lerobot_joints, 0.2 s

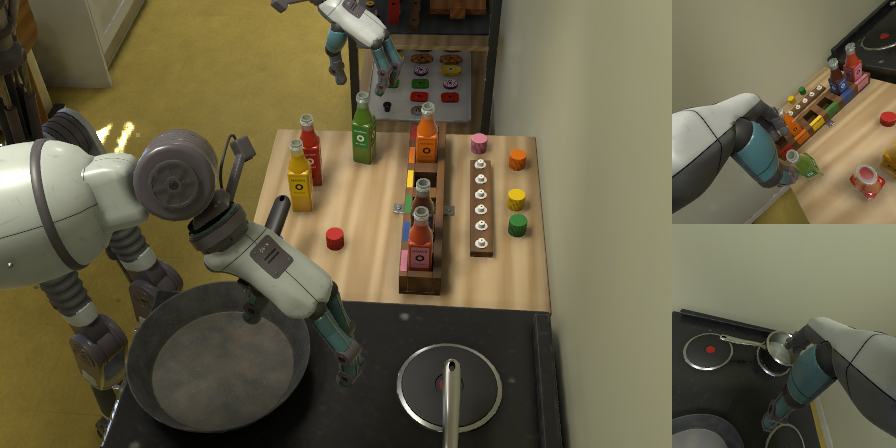R joints 100 49 -84 94 -116 71 -132, 805 -245 324, 0 0 -100, 100 0 0, 119, tips 21 -14 152, 30 130 154, 6 130 155. L joints 80 88 -82 138 46 -68 72, 491 378 195, 1 0 -100, -98 -21 -1, 61, tips 21 -17 153, 34 -98 155, 10 -99 155. Torso joints 555. Base. Camera 1191 -673 1084, -42 56 -71, 83 55 -5
{"right_j1.pos": 100.3, "right_j2.pos": 49.3, "right_j3.pos": -83.6, "right_j4.pos": 94.3, "right_j5.pos": -116.1, "right_j6.pos": 70.7, "right_j7.pos": -131.9, "right_grip.pos": 100, "right_thumb_x.pos": 21.3, "right_thumb_y.pos": -13.6, "right_thumb_z.pos": 151.9, "right_index_x.pos": 30.0, "right_index_y.pos": 129.6, "right_index_z.pos": 153.6, "right_middle_x.pos": 5.7, "right_middle_y.pos": 130.3, "right_middle_z.pos": 154.5, "left_j1.pos": 80.3, "left_j2.pos": 88.1, "left_j3.pos": -81.6, "left_j4.pos": 138.0, "left_j5.pos": 45.7, "left_j6.pos": -68.0, "left_j7.pos": 72.1, "left_grip.pos": 51, "left_thumb_x.pos": 21.1, "left_thumb_y.pos": -17.4, "left_thumb_z.pos": 153.2, "left_index_x.pos": 33.7, "left_index_y.pos": -98.1, "left_index_z.pos": 155.0, "left_middle_x.pos": 9.5, "left_middle_y.pos": -98.6, "left_middle_z.pos": 154.7, "t1.pos": 555.4, "forward.pos": 0.0, "left.pos": 0.0, "turn_left.pos": 0.0}

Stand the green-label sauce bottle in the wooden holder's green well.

{"right_j1.pos": 100.3, "right_j2.pos": 49.3, "right_j3.pos": -83.6, "right_j4.pos": 94.2, "right_j5.pos": -116.1, "right_j6.pos": 70.7, "right_j7.pos": -131.9, "right_grip.pos": 100, "right_thumb_x.pos": 21.2, "right_thumb_y.pos": -13.5, "right_thumb_z.pos": 151.9, "right_index_x.pos": 30.0, "right_index_y.pos": 129.5, "right_index_z.pos": 153.6, "right_middle_x.pos": 5.7, "right_middle_y.pos": 130.2, "right_middle_z.pos": 154.5, "left_j1.pos": 79.3, "left_j2.pos": 87.6, "left_j3.pos": -82.3, "left_j4.pos": 137.5, "left_j5.pos": 44.3, "left_j6.pos": -67.7, "left_j7.pos": 72.6, "left_grip.pos": 42, "left_thumb_x.pos": 21.1, "left_thumb_y.pos": -24.4, "left_thumb_z.pos": 153.2, "left_index_x.pos": 33.8, "left_index_y.pos": -92.1, "left_index_z.pos": 155.0, "left_middle_x.pos": 9.5, "left_middle_y.pos": -93.6, "left_middle_z.pos": 154.7, "t1.pos": 555.4, "forward.pos": 0.1, "left.pos": 0.0, "turn_left.pos": 0.0}
